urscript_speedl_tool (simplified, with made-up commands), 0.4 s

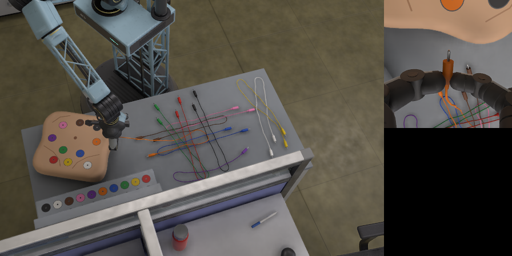R -209 1659 849, 2 100 8, 3 -8 100, 4, tips 0 -15 157, 30 95 176, 0 12 160, -30 95 176. Base. Camera 1811, 5 88 48, 100 -6 0

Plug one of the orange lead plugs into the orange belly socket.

speedl(in_tool([0.146, -0.006, -0.006, 0.07, -0.60, 0.47]), a=5)
rq_move(255)
set_thumb([0.000, 0.000, 0.000])
set_index([0.000, 0.000, 0.000])
set_middle([0.000, 0.000, 0.000])
set_ring([0.000, 0.000, 0.000])
set_base([0.000, 0.000, 0.000])
